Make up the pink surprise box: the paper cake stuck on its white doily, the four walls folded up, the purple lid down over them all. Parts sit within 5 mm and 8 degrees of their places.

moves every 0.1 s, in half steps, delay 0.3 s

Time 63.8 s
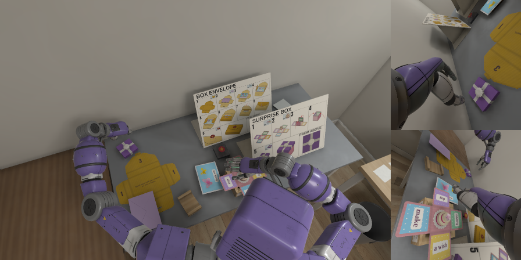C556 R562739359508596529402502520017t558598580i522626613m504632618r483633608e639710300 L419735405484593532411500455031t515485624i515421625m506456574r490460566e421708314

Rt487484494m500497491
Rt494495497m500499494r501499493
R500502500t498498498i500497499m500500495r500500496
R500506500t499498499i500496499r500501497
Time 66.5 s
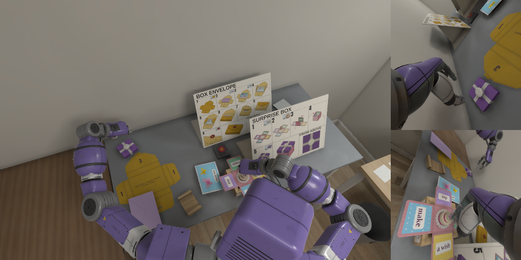C556 R562742359508596529402502520000t521544580i517547624m506543575r490540566e639711300 L419735405484593532411500455031t515485624i515421625m506456574r490460566e421708314

R502516499e501504497
R502518499i500502501
R502522499
R502526499i499503501
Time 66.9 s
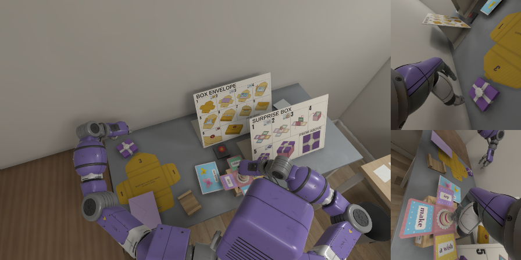C556 R562744359508595529402502520000t521544580i517546624m506543575r490540566e640711299 L419735405484593532411500455031t515485624i515421625m506456574r490460566e421708314

R500526500i499504501
R500524500
hold
R501500502i499504501
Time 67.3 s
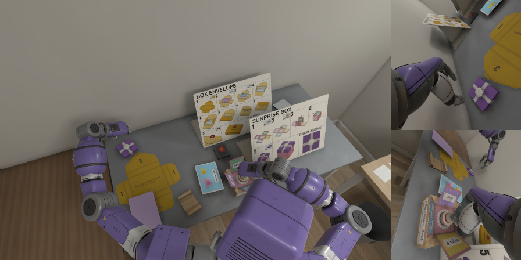C556 R562747359507595529402501520000t521544580i518546624m506543575r490540566e640713299 L419735405484593532411500455031t515485624i515421625m506456574r490460566e421708314

R500486500i499505502
R500472500i499504501
R500458500i500501500
R500446500i500498500
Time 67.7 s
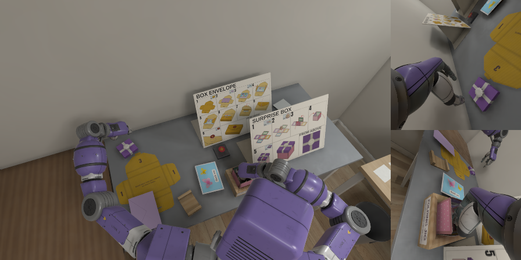C556 R562749359508596528402502520000t521544580i517547624m506543575r490540566e640713298 L419735405484593532411500455031t515485624i515421625m506456574r490460566e421708314

R500444500i500497499
R500440500i500499500
R500450500
R500460500i500502501
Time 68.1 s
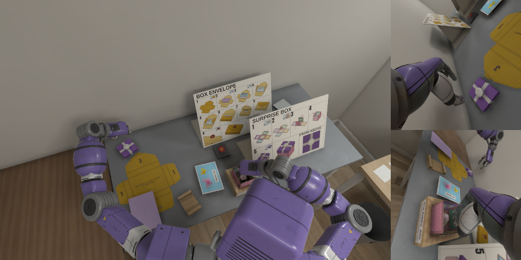C556 R562741358508596529402502520000t521544580i517549625m506543575r490540566e640710300 L419735405484593532411500455031t515485624i515421625m506456574r490460566e421708314

R500478500
hold
hold
hold
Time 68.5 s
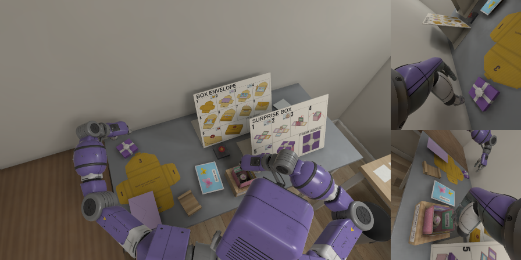C556 R562730359507596529402502520000t521544580i517548625m506543575r490540566e639706302 L419735405484593532411500455031t515485624i515421625m506456574r490460566e421708314

hold
R523494495500504500500 L500520500t500498500i500501500
R547488488500508500500 L499542498t500493499i500506499m500500499r500500499
R568482484500514500500 L498556497t500498500i500502500m500500501r499500500
R576480481500516500500e541480439 L496560498t500496500i500504500m500501500r500500499
R584478478500518500500 L497560499t500502501i500499501m500500501r500500501
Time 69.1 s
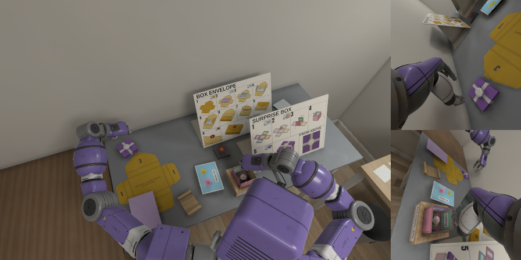C556 R565729358508596528403502522000t521544580i518548625m506543575r490540566e642705298 L419738405484593532411500455030t515484624i515422625m506456574r490460566e421710313

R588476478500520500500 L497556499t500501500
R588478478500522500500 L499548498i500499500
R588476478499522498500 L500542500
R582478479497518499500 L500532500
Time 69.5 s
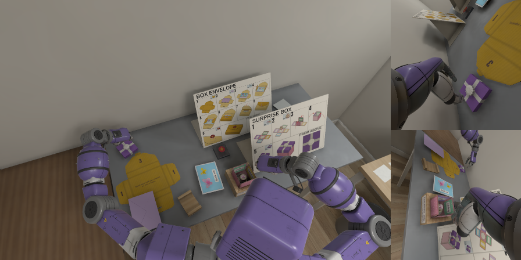C556 R579725354511595528405501532000t521544580i518548625m506543575r490540566e649702288 L418749405484593532411500455024t515480624i515425625m506457574r490460566e421713312

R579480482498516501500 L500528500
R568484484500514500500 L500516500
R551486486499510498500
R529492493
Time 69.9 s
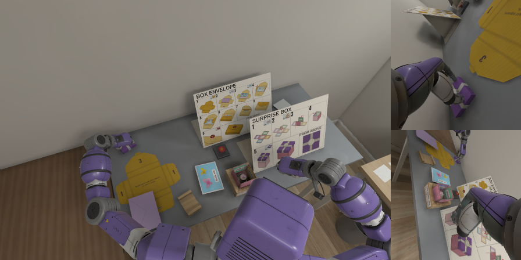C556 R598720349515596526411501546000t521544580i518548625m506543575r490540566e655698273 L418758405484593532411500455027t515482624i515424625m506456575r490460567e422717311

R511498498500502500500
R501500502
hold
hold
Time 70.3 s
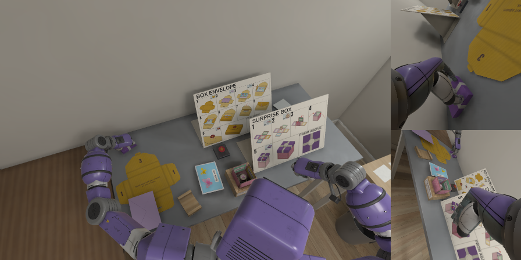C556 R610717346517596524415502553000t521544580i518548625m506543575r490540566e656696264 L418760405484593532411500455027t515482624i515424625m506456575r490460567e422717311

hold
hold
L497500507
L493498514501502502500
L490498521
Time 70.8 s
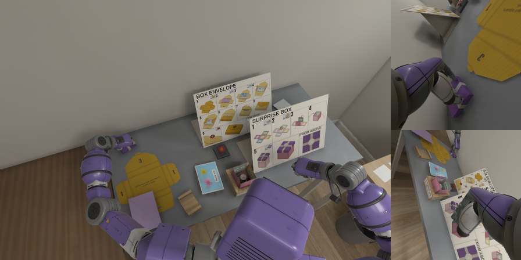C556 R610717346517596524415501553000t521544580i518548625m506543575r490540566e656696264 L418760405484593532411500455027t515482624i515424625m506456575r490460567e422717311

L488500525
L489502524
L492504520
L493504512
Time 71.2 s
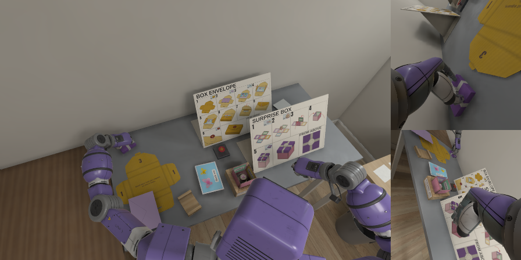C556 R609717346517596524415501553000t521544580i518548625m506543575r490540566e656696264 L417760407484593533410500456027t515482624i515424625m506456575r490460567e424717315

L496504505
hold
hold
hold
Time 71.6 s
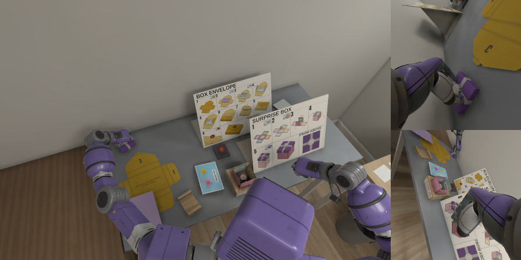C556 R610717346517596524415501553000t521544580i518548625m506543575r490540566e656696264 L415760411484593533410500456027t515482624i515424625m506456575r490460567e429714322

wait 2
L498504504
L497502507t500501501
L497504509
L496508508
L498508504
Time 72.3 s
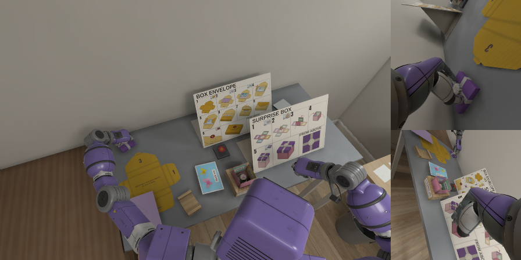C556 R610717346517596524415501553000t521544580i518548625m506543575r490540566e656696264 L415760412484593533410500456027t515482624i515424625m506456575r490460567e430713323

hold
hold
Lt502500499
Lt502499499
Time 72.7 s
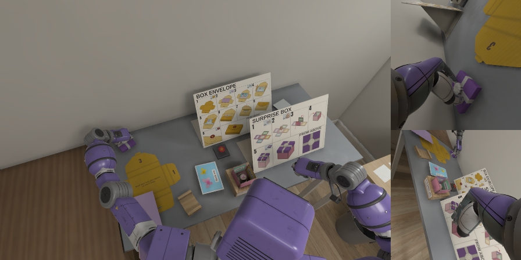C556 R610717346517596524415501553000t521544580i518548625m506543575r490540566e656696264 L414760413484593533410500456028t514483625i515424625m506456575r490460567e432712325

hold
Lt502499500
hold
Lt501497500i500502500
Lt501495500i500504500
hold
Li501505500
Lt501496500
Lt501496500i501505500
